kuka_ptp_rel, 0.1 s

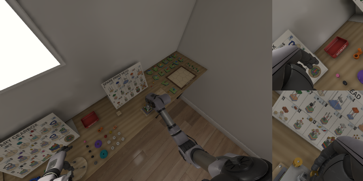R joints 3 10 94 19 -61 -12, 501 -310 103, 0 1 -100, 98 20 1, 7, tips 15 36 124, 22 60 126, 5 57 125, -12 43 55, -28 40 51. L joints -19 19 133 11 -76 13, 369 319 220, 0 0 -100, -100 0 0, 96, tips 15 12 123, 26 -105 124, 5 -106 125, -16 -106 122, -40 -102 103. Torso joints 711. Base. Head -28 58. Camera 221 -32 910, 47 -25 -85, -47 -88 0

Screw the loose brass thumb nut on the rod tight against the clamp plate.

R: GRIP(0.0)
